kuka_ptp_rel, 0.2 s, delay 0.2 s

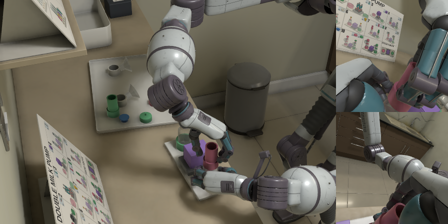R joints 118 10 -95 66 131 -79 -82, 724 158 146, -4 1 -100, -68 73 3, 44, tips 21 26 153, 34 91 154, 9 91 155. L joints 50 18 4 95 76 -87 13, 723 167 73, -29 -80 -53, -94 34 -1, 41, tips 21 -27 153, 34 -89 155, 8 -89 154. Torso joints 436. Base. Camera 1371 1058 1213, -38 -67 -64, -87 50 -1

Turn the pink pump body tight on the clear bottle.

R: PTP_REL {A1 -0.16, A2 -4.34, A3 -0.31, A4 -5.32, A5 -3.21, A6 -8.93, A7 -12.71}
R: GRIP(44.3)
L: PTP_REL {A1 -0.09, A2 -0.06, A3 -0.09, A4 -0.07, A5 -0.11, A6 0.07, A7 -0.06}
L: GRIP(26.2)
SET_torso({t1 1.0})
